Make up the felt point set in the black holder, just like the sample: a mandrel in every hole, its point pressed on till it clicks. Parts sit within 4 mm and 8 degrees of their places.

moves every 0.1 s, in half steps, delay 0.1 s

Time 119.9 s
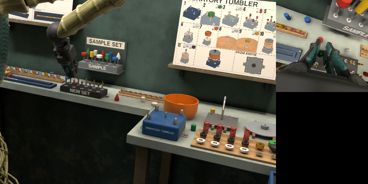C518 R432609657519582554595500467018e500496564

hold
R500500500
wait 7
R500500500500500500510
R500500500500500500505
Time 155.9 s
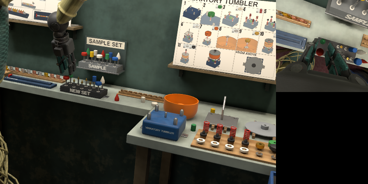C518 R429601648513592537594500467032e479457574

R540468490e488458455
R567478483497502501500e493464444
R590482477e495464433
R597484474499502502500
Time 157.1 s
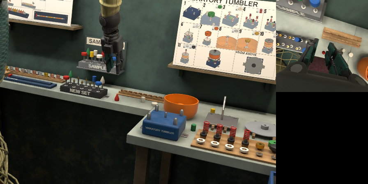C518 R487594633513593535594501465032e466434558

R551498490498502499500e425472607
R544498490e444486585
R545500488e467498555
R561500482e479508548
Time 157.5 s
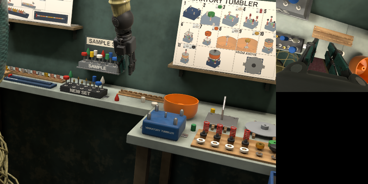C518 R498594631513593534593500464032e454431576

R586500476498502499500e490516550
R600500473e502524546
R603500473e514530535
R604500471500502500500e523534524
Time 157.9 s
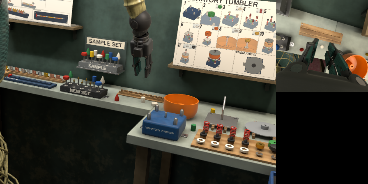C518 R518594625513593534593500463032e454436586

R606500470e530538517
R605500472e534540510
R604500474498502499500
R604502471
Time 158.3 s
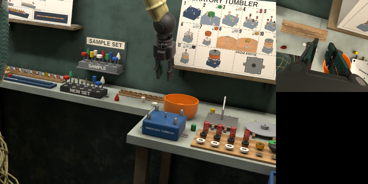C518 R541594619512593533593501462032e461445589

R604504471499502497500
R604512471499502497500e549552498
R600520473e550562499
R596534476498502499500e556570493
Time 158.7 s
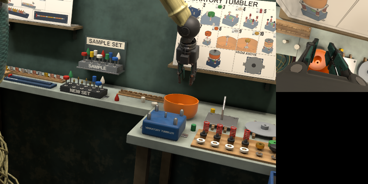C518 R563596613513594533592501462032e472457589

R594546475498504499500e560578488
R589552476e556580486
R578554478e551580487
R559544485499504497500e538564489
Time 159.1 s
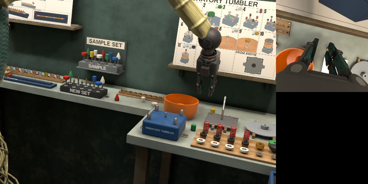C518 R582607608513594531592501460032e484474587

R536534495e526546493
R519524500
R508518503
R505512503
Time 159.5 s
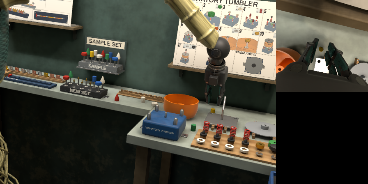C518 R588613607514594531591500459032e488482586

R501506503500500500500
hold
hold
hold
